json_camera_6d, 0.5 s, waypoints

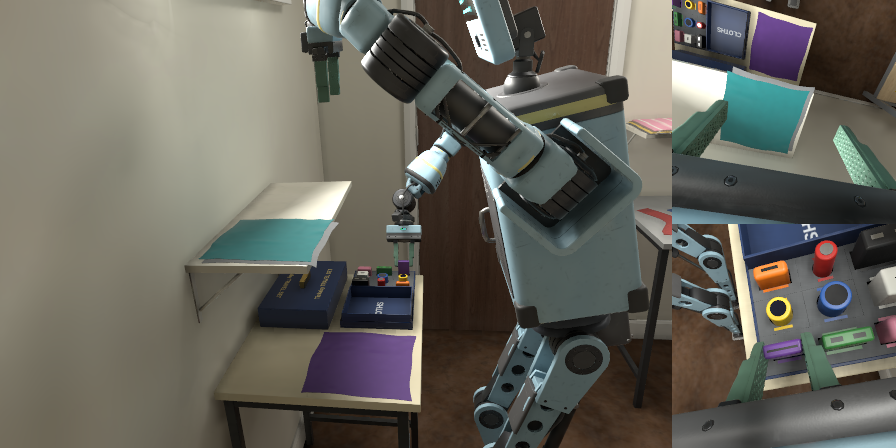R 219 125 1583, -4 97 -25, -98 1 19, 35. L -12 -259 963, 7 93 35, -17 36 -92, 110. Base. Camera 751, -8 -93 -35
{"right": {"position": [0.219, 0.125, 1.583], "rotation": [-0.182, -0.255, -0.950, -0.982, 0.006, 0.187], "gripper": 0.035}, "left": {"position": [-0.012, -0.259, 0.963], "rotation": [0.983, -0.010, -0.183, -0.167, 0.358, -0.918], "gripper": 0.110}, "base": [0.000, 0.000, 0.000]}

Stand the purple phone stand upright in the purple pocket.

{"right": {"position": [0.219, 0.135, 1.587], "rotation": [-0.183, -0.253, -0.950, -0.982, 0.008, 0.187], "gripper": 0.033}, "left": {"position": [-0.012, -0.259, 0.963], "rotation": [0.983, -0.010, -0.183, -0.167, 0.358, -0.919], "gripper": 0.110}, "base": [0.000, 0.000, 0.000]}
